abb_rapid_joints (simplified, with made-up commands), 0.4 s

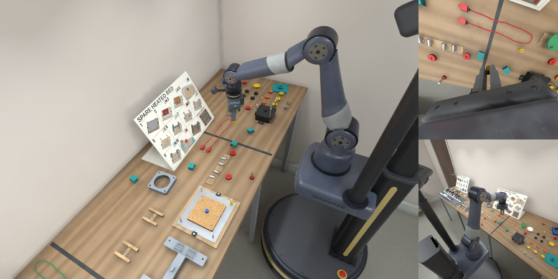R joints -5 30 83 -1 66 152, 513 35 982, 1 -1 -100, 54 -84 1, 10. Torso joints 480. Base. Camera 108 883 1753, 39 -60 -70, -87 -49 -6
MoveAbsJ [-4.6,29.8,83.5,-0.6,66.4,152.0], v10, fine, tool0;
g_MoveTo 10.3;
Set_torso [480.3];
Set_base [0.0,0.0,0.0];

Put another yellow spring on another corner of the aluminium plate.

MoveAbsJ [-16.9,31.5,80.9,0.1,67.0,155.1], v300, fine, tool0;
g_MoveTo 0.3;
Set_base [0.0,0.1,0.0];
